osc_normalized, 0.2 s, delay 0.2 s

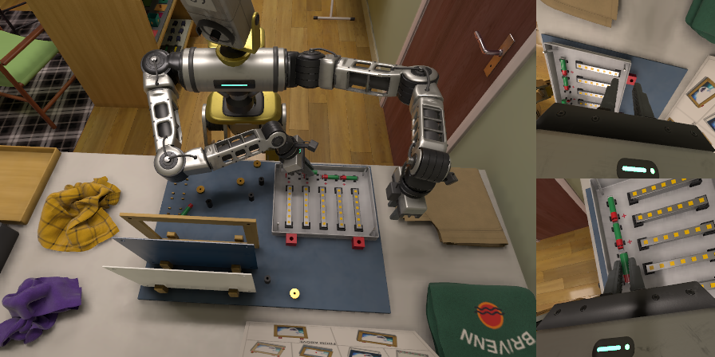R 260 230 871, 4 57 -82, 100 -7 0, 13. L 460 419 993, 0 0 -100, 100 -6 0, 26. Base. Camera 807 95 1726, -52 0 -86, 0 100 0

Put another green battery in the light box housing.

[-0.008, 0.002, -0.014, 0.005, -0.008, -0.001, 0.99, 0.000, 0.000, 0.000, 0.000, 0.000, 0.000, 0.53, 0.000, 0.000, 0.000]
